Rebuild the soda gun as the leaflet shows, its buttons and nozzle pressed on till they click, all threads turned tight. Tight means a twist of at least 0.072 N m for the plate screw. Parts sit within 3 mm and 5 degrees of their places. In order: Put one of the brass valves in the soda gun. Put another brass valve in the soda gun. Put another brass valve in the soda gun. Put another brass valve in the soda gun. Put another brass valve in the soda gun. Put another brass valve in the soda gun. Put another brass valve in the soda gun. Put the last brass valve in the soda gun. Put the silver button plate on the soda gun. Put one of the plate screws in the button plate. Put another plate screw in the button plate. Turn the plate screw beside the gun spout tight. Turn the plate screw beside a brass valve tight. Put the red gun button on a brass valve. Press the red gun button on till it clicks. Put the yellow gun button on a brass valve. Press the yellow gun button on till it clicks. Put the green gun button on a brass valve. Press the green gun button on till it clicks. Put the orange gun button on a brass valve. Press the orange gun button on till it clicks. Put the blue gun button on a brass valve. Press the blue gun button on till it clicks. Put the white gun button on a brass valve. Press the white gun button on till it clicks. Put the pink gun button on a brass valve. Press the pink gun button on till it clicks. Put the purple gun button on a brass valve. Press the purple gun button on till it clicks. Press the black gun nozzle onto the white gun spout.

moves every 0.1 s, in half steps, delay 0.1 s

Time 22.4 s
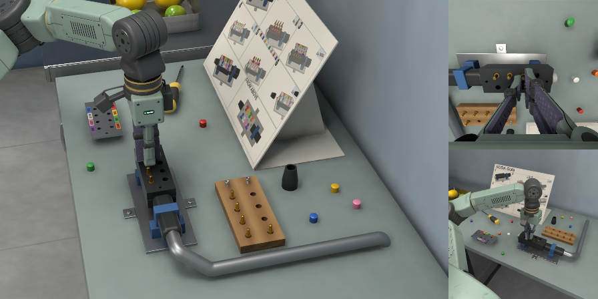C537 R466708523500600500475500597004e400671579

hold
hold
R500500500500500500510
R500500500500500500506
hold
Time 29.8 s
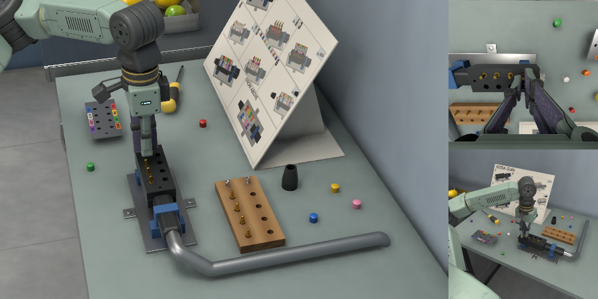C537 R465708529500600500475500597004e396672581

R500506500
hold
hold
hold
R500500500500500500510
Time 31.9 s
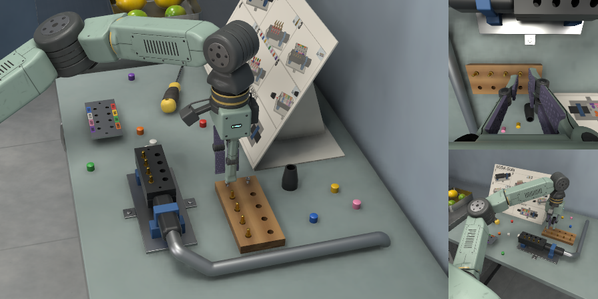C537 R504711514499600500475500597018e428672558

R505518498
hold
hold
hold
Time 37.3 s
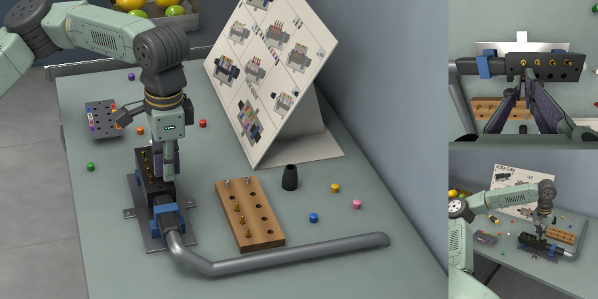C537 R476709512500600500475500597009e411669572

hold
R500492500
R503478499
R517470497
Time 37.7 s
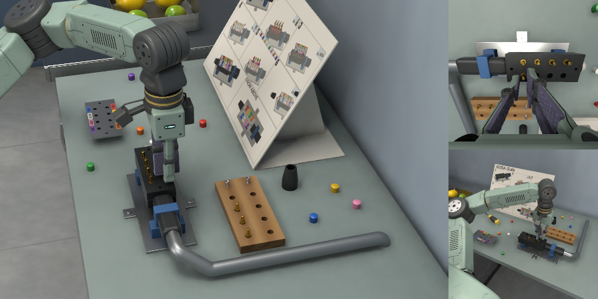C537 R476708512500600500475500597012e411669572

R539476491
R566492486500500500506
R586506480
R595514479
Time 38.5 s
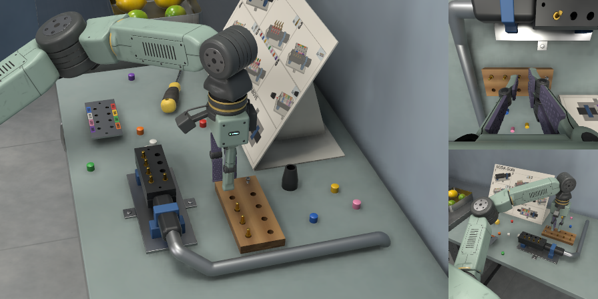C537 R503708506499600500475500597018e429670555

R525538494
R510528498
R503514499
hold
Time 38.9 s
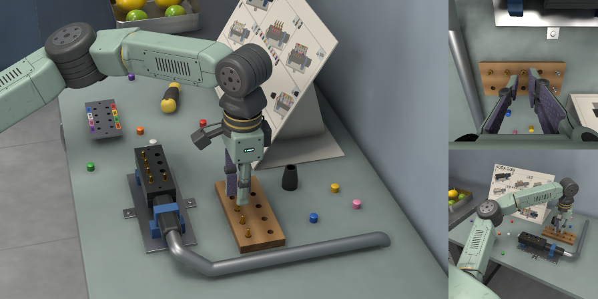C537 R508715505499600500475500597018e433673552

hold
R500510500
R500518500
R502522501
R502516501
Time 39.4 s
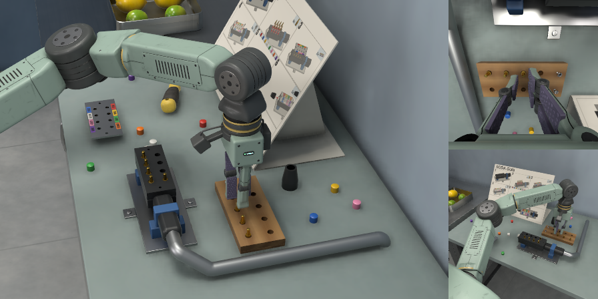C537 R508717505500600500475500597018e433674553

R500512500
hold
R500502500
R500500500500500500482
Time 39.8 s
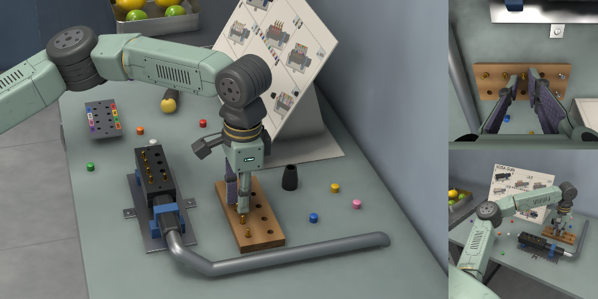C537 R508720505500600500475500597018e433676553

hold
hold
hold
hold
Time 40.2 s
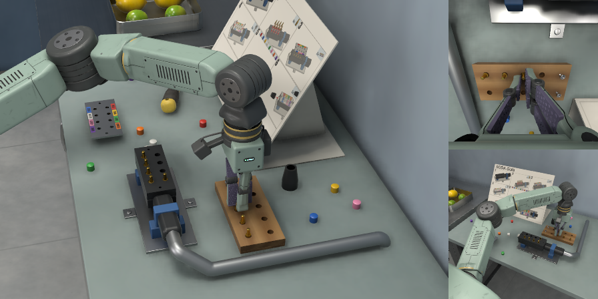C537 R508720505500600500475500597006e433676553

hold
hold
hold
R500496500
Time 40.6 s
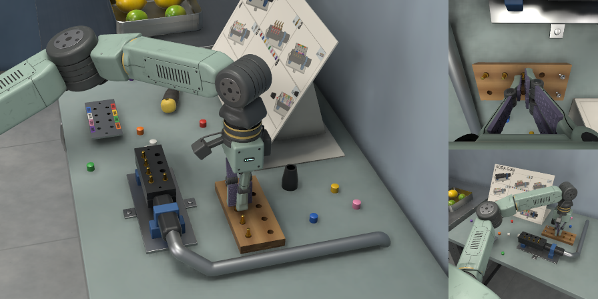C537 R508720505500600500475500597005e433676553

R500478500
R496454500
R484440506
R468442512
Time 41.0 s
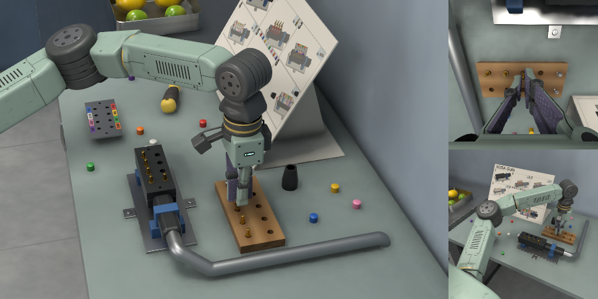C537 R508715505500600500475500597004e433674552

R444448523
R424458532
R408468538
R402478537
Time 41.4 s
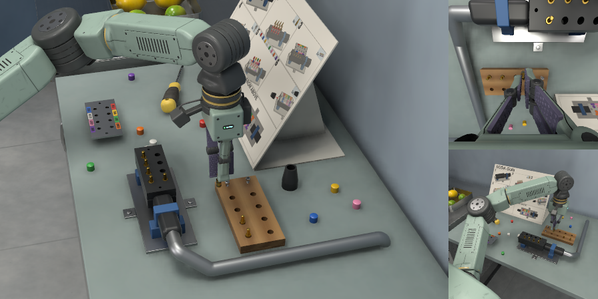C537 R497705509501600500475500597004e426668559

R405486536
R418494531e435492547
R441506524e451500535
R463516514
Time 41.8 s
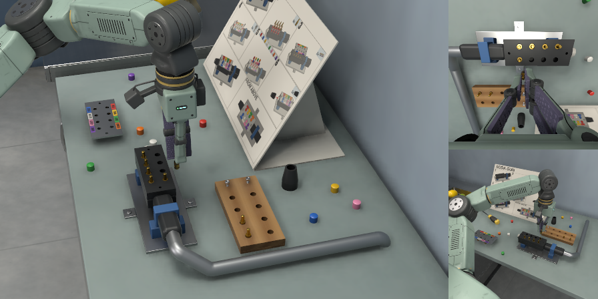C537 R479701516501600500475500597004e411666570

R483514508
R495506502
hold
hold
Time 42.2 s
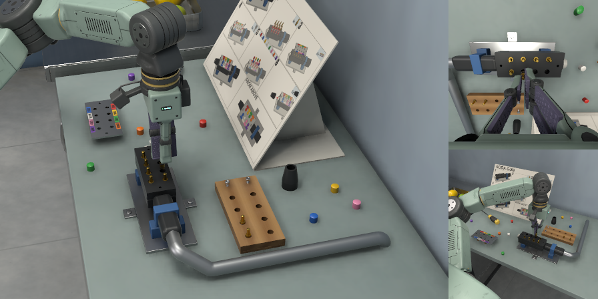C537 R474703518500600500475500597004e407667574

R500502500
R500504500
R502508501
R502510501
R500512500
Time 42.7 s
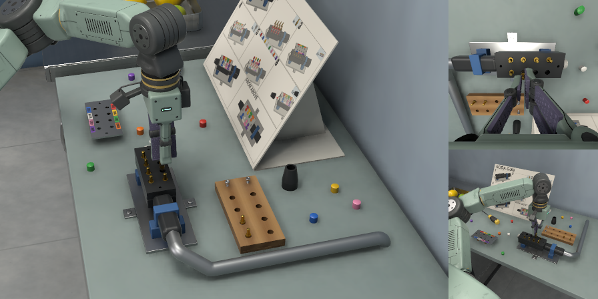C537 R474704518500600500475500597004e407668574

R500512500
R499514502
R500512500
R500510500
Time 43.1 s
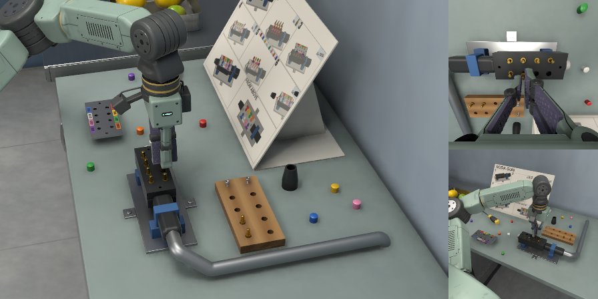C537 R474706518500600500475500597004e407669574

R500510500
R500508500
R500504500
hold
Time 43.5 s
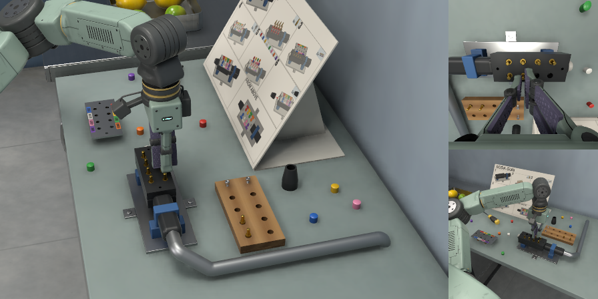C537 R474709518500600500475500597004e407670575

hold
R500500500500500500510
R500500500500500500506
hold
hold
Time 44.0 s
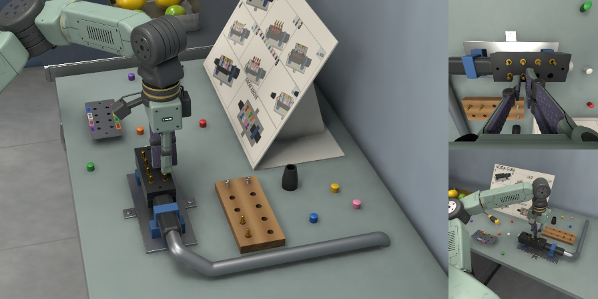C537 R474709518500600500475500597012e407670575

R501492498
R503474497
R521466488500500500506
R548474471
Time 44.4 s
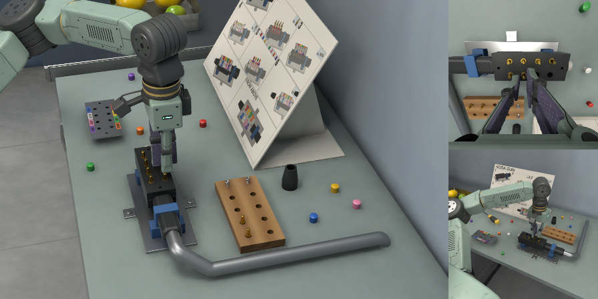C537 R474707518500600500475500597012e408669574

R576490453
R594502443
R599512441
R600520440
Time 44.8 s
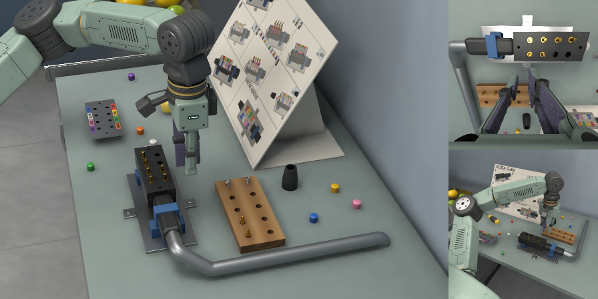C537 R488703510499600500475500597018e420667564

R588528445
R576538453
R556544468
R532546482
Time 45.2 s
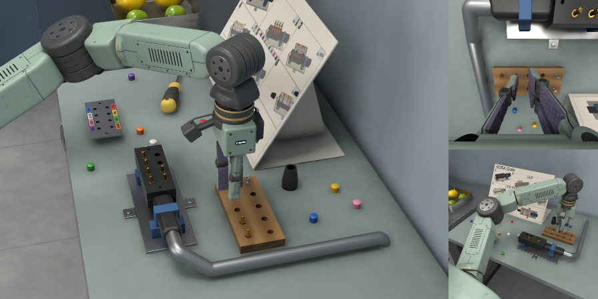C537 R506708499499600500475500597018e434670549

R514534493
hold
hold
R500500500
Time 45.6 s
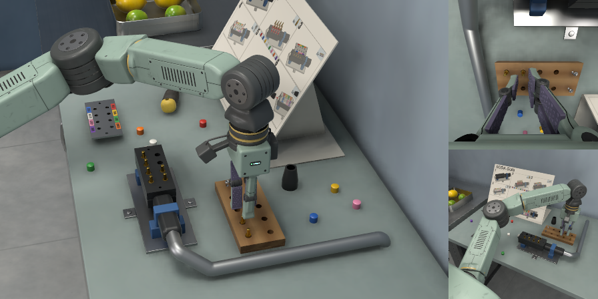C537 R510715497499600500475500597018e437673546

hold
R500506500
R500514500
R500520500
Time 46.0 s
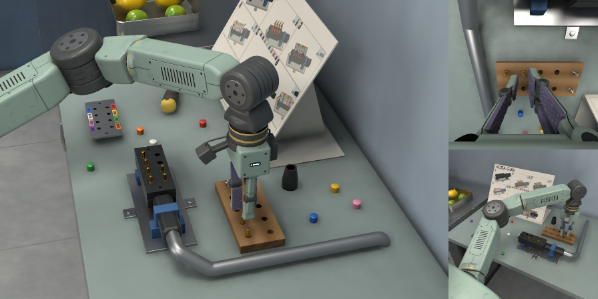C537 R510716496500600500475500597018e437673546

R500520500
R500514500
R502508501
R502504501
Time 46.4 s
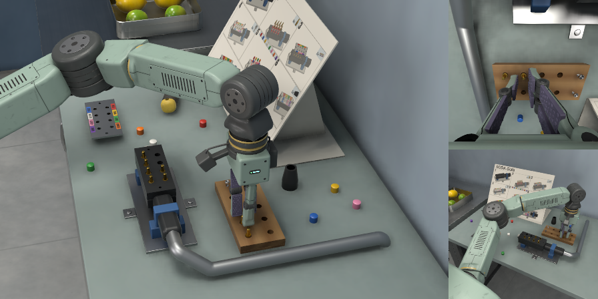C537 R510719496500600500475500597018e437675547

R500502500
R500500500500500500482
hold
R500500500
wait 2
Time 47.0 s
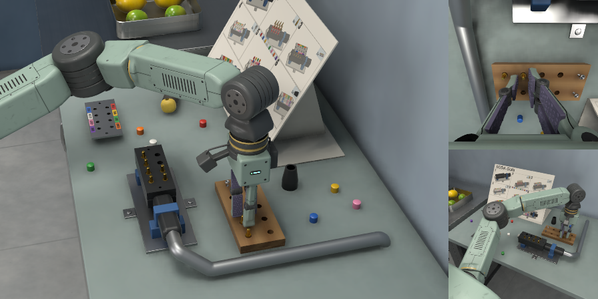C537 R510720497500600500475500597018e437675547

hold
hold
hold
hold
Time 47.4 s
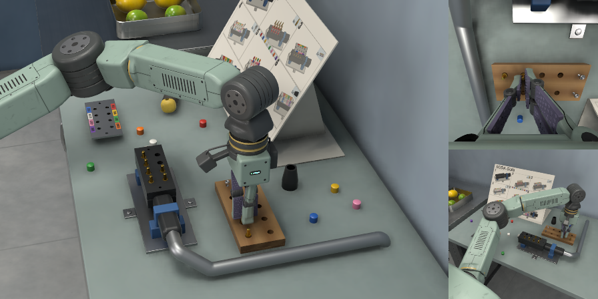C537 R510720497500600500475500597005e437675547

hold
R500496500
R500476500
R497454503
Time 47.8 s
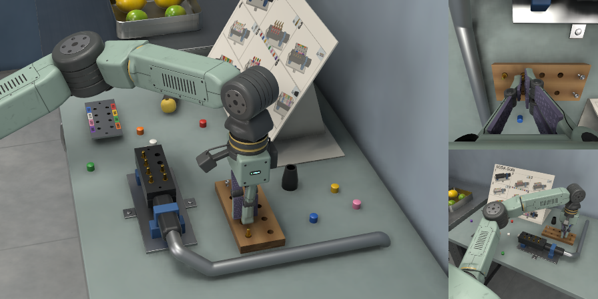C537 R510720497500600500475500597004e437675547

R484440510
R470440522
R450448537
R434456549
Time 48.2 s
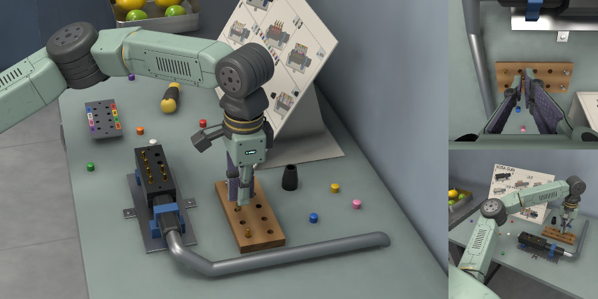C537 R507709499500600500475500597004e435670548

R422468557
R416476561
R412484563
R414488564
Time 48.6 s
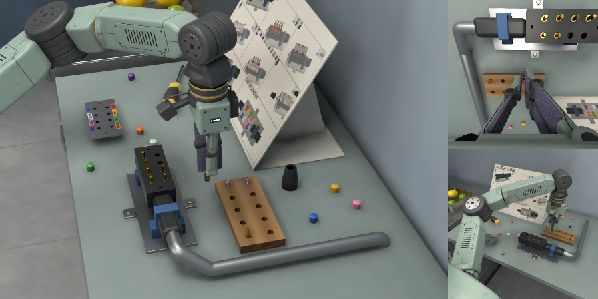C537 R492702510501600500475500597004e422666561

R421496559e424498558
R431504550
R452514533
R473520521
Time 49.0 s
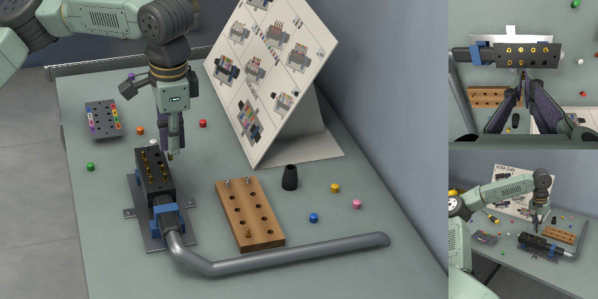C537 R476700521501600500475500597004e407666573

R490516508
R497508503
hold
hold
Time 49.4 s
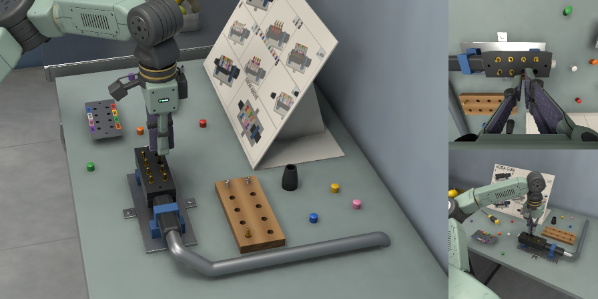C537 R473703524500600500475500597004e403668576

R500502500
R500506500
R499510502
R499512502
R500512500
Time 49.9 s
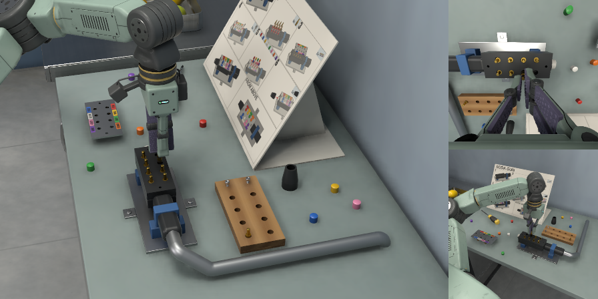C537 R472704524500600500475500597004e403669576

R500512500
R500512500
R500512500
R500510500
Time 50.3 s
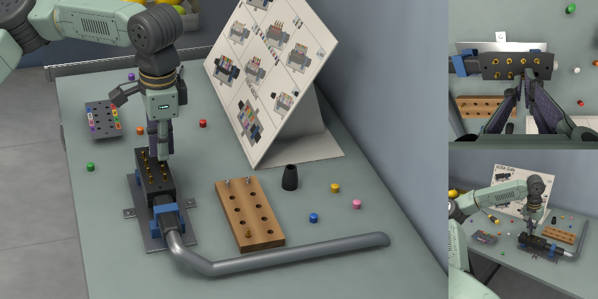C537 R472707524500600500475500597004e403670577

R500510500
hold
hold
R500500500
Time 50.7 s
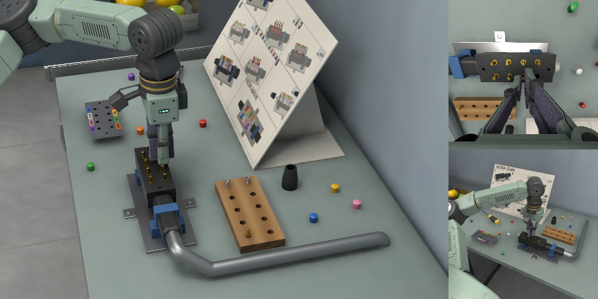C537 R472709524500600500475500597004e403671577

hold
hold
R500500500500500500510
R500500500500500500506
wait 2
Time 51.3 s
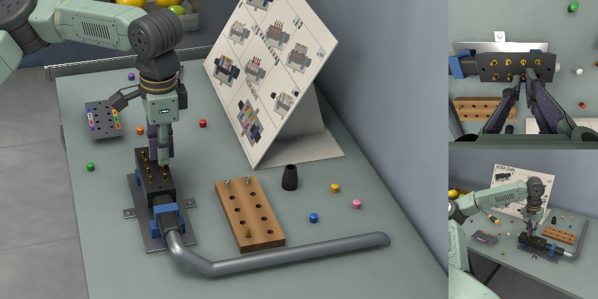C537 R472709524500600500475500597012e403671577

R503490499
R503470497
R519462482500500500506
R544468461
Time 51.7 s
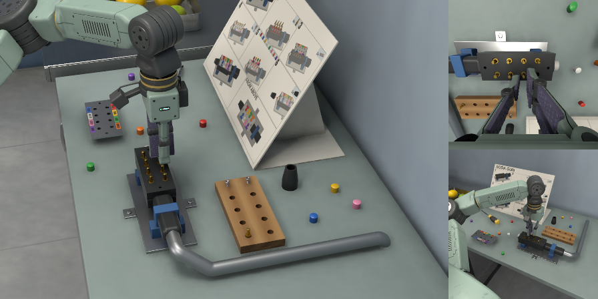C537 R473706524500600500475500597012e404670577

R567484438
R581496427
R584504421
R586510420
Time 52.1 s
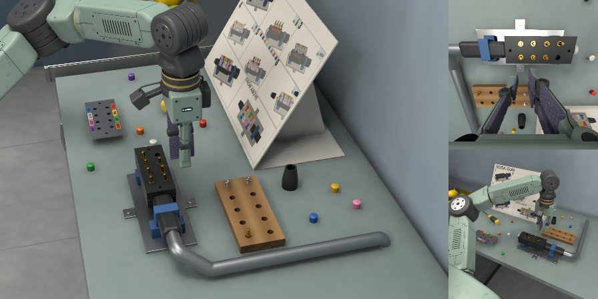C537 R485702513499600500475500597018e417666566

R586516420
R585522424
R577530432
R567540440
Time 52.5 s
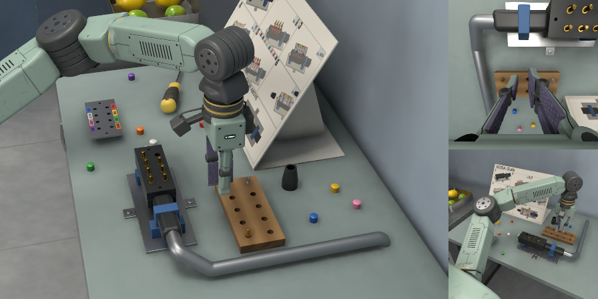C537 R502705498499600500475500597018e432667549

R548548458
R526546477
R510536492
R503518499
